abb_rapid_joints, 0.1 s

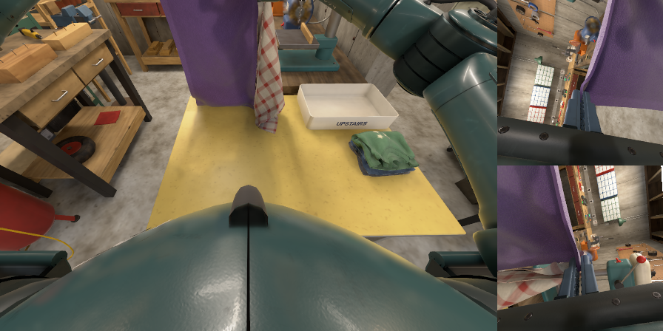R joints 97 10 -77 57 -146 46 -35, 768 -31 1255, 96 18 -22, 22 1 98, 5. L joints 98 40 -78 62 -99 30 -80, 762 252 1268, 92 -33 -21, -22 0 -98, 3. Torso joints 405. Base. Head 0 54. Camera 103 0 1323, 58 0 -81, 0 -100 0
T_ROB_R: MoveAbsJ [96.8,10.5,-77.2,57.0,-146.4,45.7,-34.8], vmax, fine, tool0;
T_ROB_R: g_MoveTo 5.3;
T_ROB_L: MoveAbsJ [97.9,39.5,-77.6,62.0,-98.8,30.3,-80.2], vmax, fine, tool0;
T_ROB_L: g_MoveTo 2.7;
Set_torso [405.2];
Set_base [0.0,0.0,0.0];
Set_head [0.0,54.3];

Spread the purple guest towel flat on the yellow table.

T_ROB_R: MoveAbsJ [95.6,13.3,-77.1,63.1,-146.7,47.6,-33.0], vmax, fine, tool0;
T_ROB_R: g_MoveTo 0.0;
T_ROB_L: MoveAbsJ [97.5,42.8,-78.1,67.3,-99.8,31.7,-76.7], vmax, fine, tool0;
T_ROB_L: g_MoveTo 0.3;
Set_base [0.0,-0.1,0.0];
